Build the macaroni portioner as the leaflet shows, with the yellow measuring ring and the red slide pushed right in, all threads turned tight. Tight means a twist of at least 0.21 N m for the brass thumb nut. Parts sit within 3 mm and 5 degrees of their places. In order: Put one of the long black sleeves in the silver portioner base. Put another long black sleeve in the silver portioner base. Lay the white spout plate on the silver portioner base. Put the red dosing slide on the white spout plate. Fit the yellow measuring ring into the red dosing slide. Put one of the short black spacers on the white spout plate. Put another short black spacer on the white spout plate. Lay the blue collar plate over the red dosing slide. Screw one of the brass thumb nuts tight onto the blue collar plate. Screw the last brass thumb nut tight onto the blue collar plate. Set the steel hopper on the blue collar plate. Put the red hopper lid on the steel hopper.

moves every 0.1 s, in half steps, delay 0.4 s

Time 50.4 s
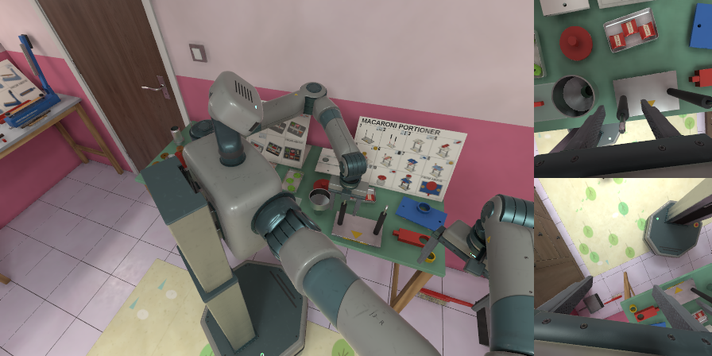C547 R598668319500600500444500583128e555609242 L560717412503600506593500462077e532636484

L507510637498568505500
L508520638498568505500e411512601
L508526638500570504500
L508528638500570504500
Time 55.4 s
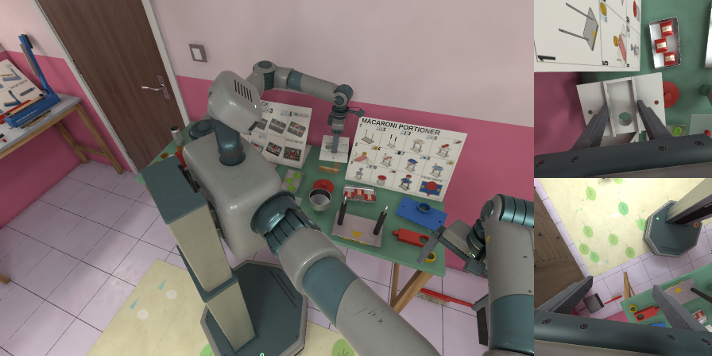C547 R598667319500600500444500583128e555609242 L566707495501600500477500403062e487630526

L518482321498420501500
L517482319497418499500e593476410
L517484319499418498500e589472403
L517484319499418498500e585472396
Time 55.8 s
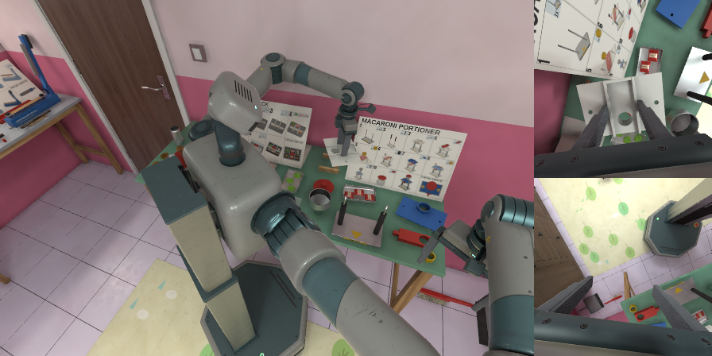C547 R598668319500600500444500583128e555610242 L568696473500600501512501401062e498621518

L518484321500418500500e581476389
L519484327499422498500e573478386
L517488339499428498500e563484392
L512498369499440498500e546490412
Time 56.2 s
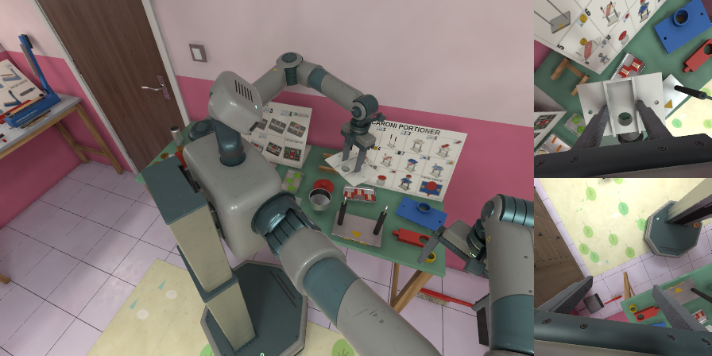C547 R598667319500600500444500583128e555609242 L572692441500600501559501419062e518614499

L508508405499458498500
L505516441497474499500
hold
L501508488500494500500
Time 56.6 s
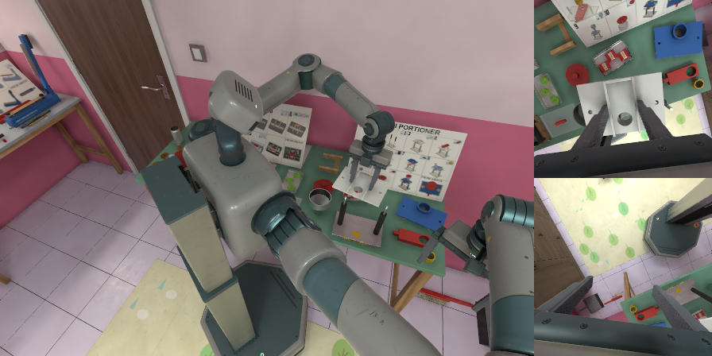C547 R598668319500600500444500583128e555609242 L575690417500600501585501447062e528611483

L499502494500498500500
hold
hold
hold
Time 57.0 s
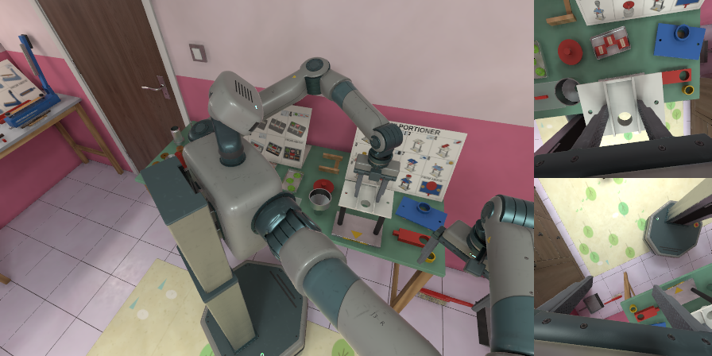C547 R598668319500600500444500583128e555609242 L577692405500600500593500464062e532610474

L501504497
L501508497
L501512497
L498514496
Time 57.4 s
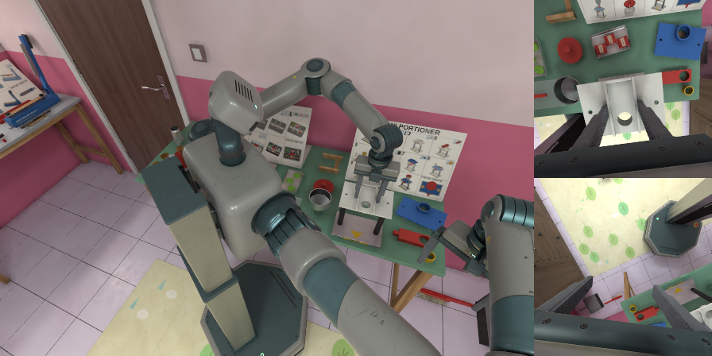C547 R598668319500600500444500583128e555609242 L577692405500600500594500465062e533610474

L498516496
L498516496
L498516496
L499516498
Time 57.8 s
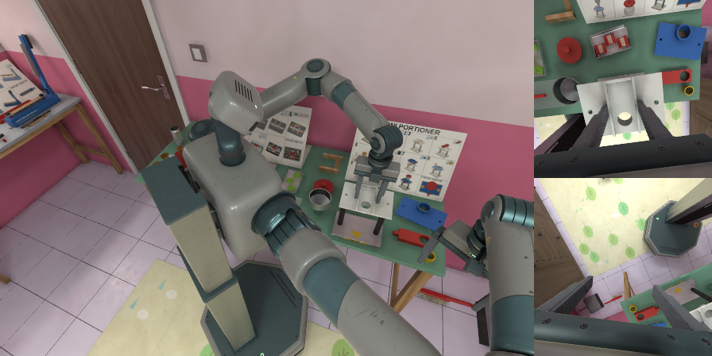C547 R598667319500600500444500583128e555609242 L577693405500600500594500465062e533611474

L499516498
L499516498
L498516496
L498516496
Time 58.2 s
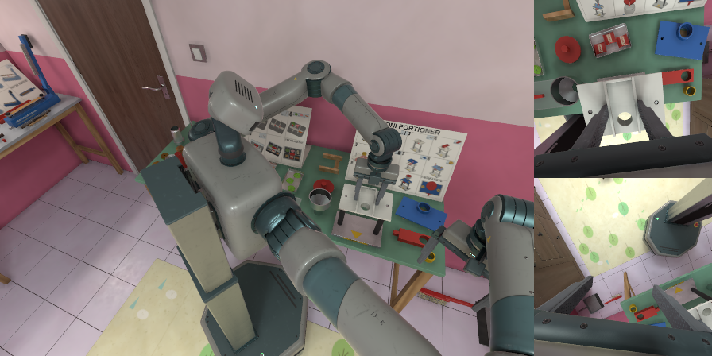C547 R598668319500600500444500583128e555609242 L577695405500600500594500465062e533612474

L500516496
L500518496
L500516496
L499516498
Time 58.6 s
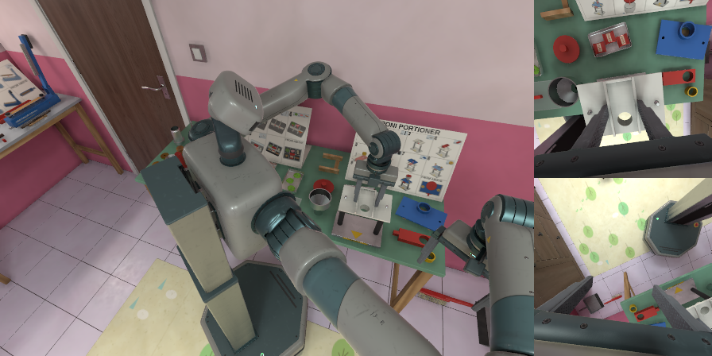C547 R598667319500600500444500583128e555609242 L577698405500600500594500465062e534614474

L499514498
L499516498
L500516496
L498516496
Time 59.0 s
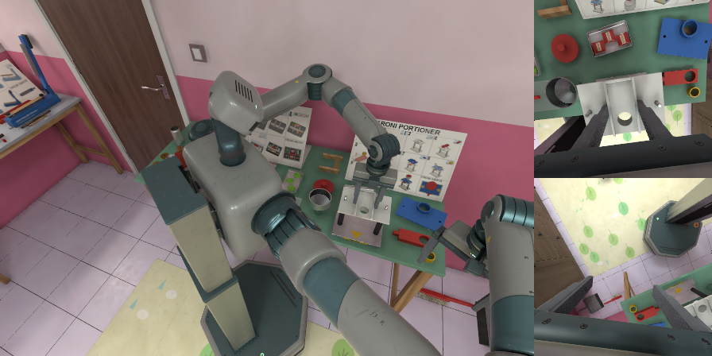C547 R598668319500600500444500583128e555609242 L577700405500600500594500465062e534616474

L498516496
L499516498
L499516498
hold
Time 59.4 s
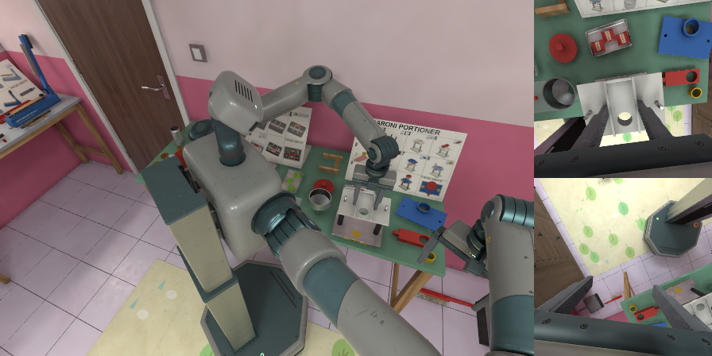C547 R598667319500600500444500583128e555609242 L577703405500600500594500465062e534617474

hold
hold
L500502496
hold
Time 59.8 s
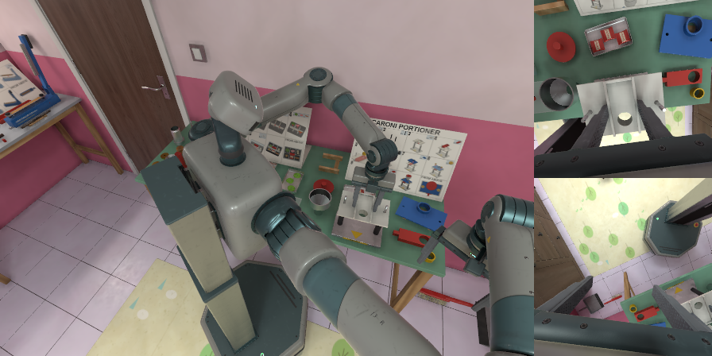C547 R598668319500600500444500583128e555609242 L577705405500600500594500465062e535619474

hold
L498502496500502500510
hold
hold
hold
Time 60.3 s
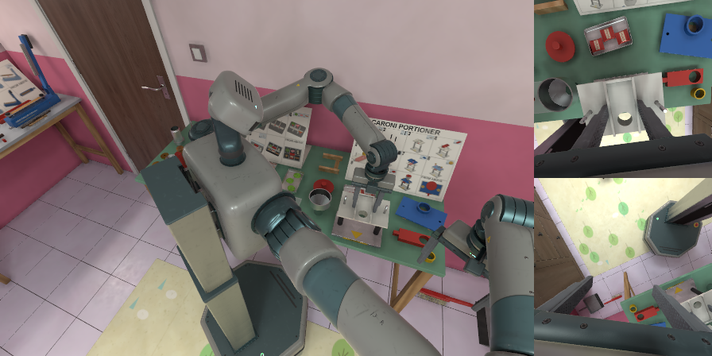C547 R598668319500600500444500583128e555609242 L577706405500600500594500465062e535619474

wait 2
L499500498
L499486498
L499466498
L493434508e480458522
L484410522
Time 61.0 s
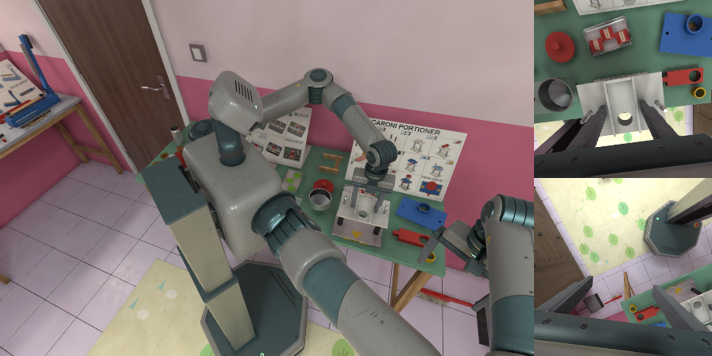C547 R598668319500600500444500583128e555609242 L577706405500600500593500464072e535619474

L462420556
L439450594
L420482626
L409502641
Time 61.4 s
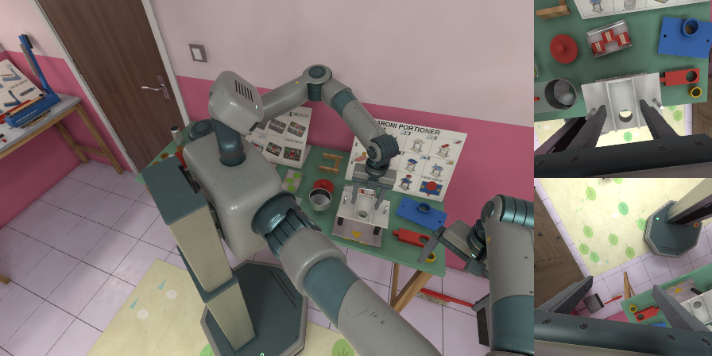C547 R598668319500600500444500583128e555609242 L576700406500600500593500464072e534616474

L404510644e388508643
L401514643e375512641
L400514641e366516632
L399516642e356522626
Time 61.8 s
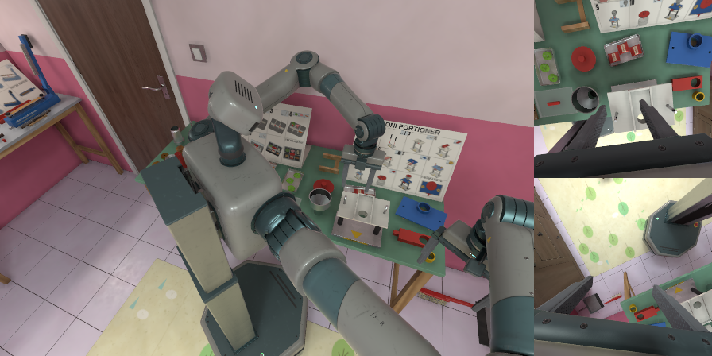C547 R598667319500600500444500583128e555609242 L567691421501600500593499464072e525609487

L397516643
L393516640
L391516637
L390516633
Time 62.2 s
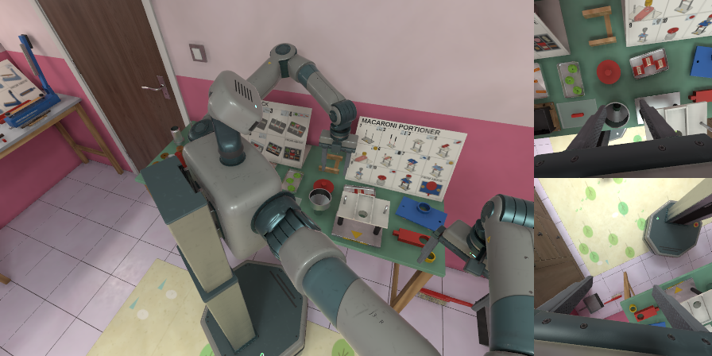C547 R598667319500600500444500583128e555609242 L552693444501600499593499464072e507609508

L386516631e313534570
L382514628
L379514625503502501500
L374514621
